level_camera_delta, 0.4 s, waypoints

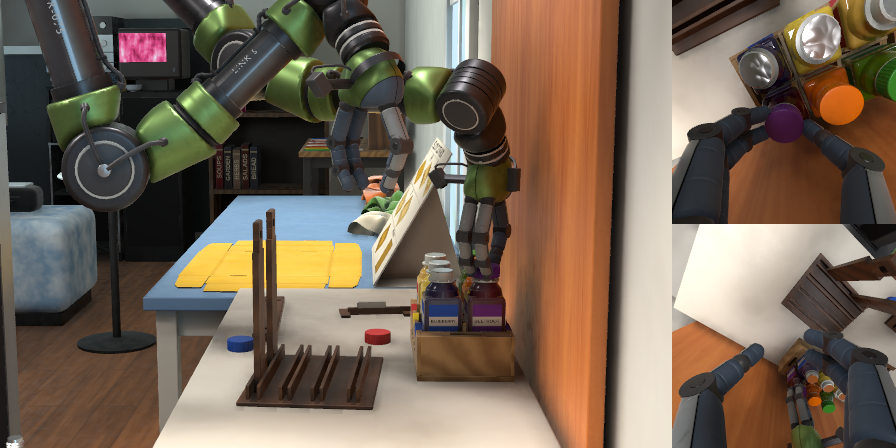R 41 142 1266, 0 100 0, -63 0 78, 41, tips 0 -30 145, 12 28 147, -12 29 146. L 202 276 1425, -3 100 -5, 52 6 85, 29, tips 0 25 145, 12 -22 146, -12 -21 146. Base. Camera 425, 0 15 99, 100 0 0

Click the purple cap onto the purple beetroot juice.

R500500500500500500501t500500500i500499500m500500500 L500509500500500500485t500472488i500524490m500524490 B500500500
